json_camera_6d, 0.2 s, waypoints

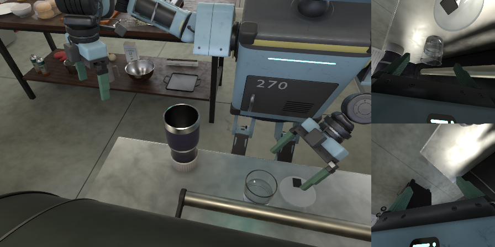R -238 -101 632, -8 77 63, 68 51 -53, 110. L 267 110 626, -62 70 36, 36 66 -66, 110. Camera 652, -4 -70 -71
{"right": {"position": [-0.238, -0.101, 0.632], "rotation": [0.727, -0.391, 0.565, 0.682, 0.505, -0.528], "gripper": 0.110}, "left": {"position": [0.267, 0.110, 0.626], "rotation": [0.696, 0.282, 0.660, 0.361, 0.657, -0.661], "gripper": 0.110}}

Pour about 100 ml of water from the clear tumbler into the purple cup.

{"right": {"position": [-0.239, -0.100, 0.632], "rotation": [0.718, -0.403, 0.568, 0.692, 0.502, -0.518], "gripper": 0.110}, "left": {"position": [0.264, 0.121, 0.635], "rotation": [0.695, 0.282, 0.661, 0.362, 0.658, -0.660], "gripper": 0.110}}
